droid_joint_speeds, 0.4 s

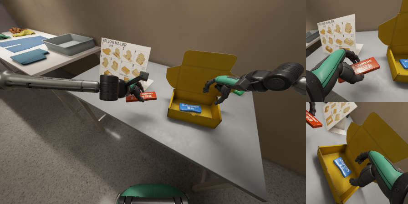R joints 35 82 -26 123 72 -51 23, 496 -272 940, 10 10 -99, 94 32 13, 60, tips 15 10 124, 23 85 126, 6 84 125, -10 40 66, -22 39 59. L joints 116 47 -117 124 39 -55 115, 520 57 925, 18 -36 -91, -98 -17 -13, 43, tips 17 -17 125, 24 -74 125, 6 -74 125, -10 -43 56, -22 -42 51. Torso joints 219. Base. Head 0 38. Camera 153 -1 1268, 68 0 -73, 0 -100 0

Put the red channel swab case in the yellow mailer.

[0.00, -0.01, 0.00, 0.00, 0.00, 0.00, 0.00, 0.38, 0.000, 0.000, 0.000, 0.000, 0.000, 0.000, 0.000, 0.000, 0.000, 0.000, 0.000, 0.000, 0.000, 0.000, 0.000, 0.00, 0.00, 0.00, 0.00, 0.00, 0.00, 0.00, 0.71, 0.000, 0.000, 0.000, 0.000, 0.000, 0.000, 0.000, 0.000, 0.000, 0.000, 0.000, 0.000, 0.000, 0.000, 0.000, 0.000, 0.010, -0.127, 0.180, 0.00, 0.00]
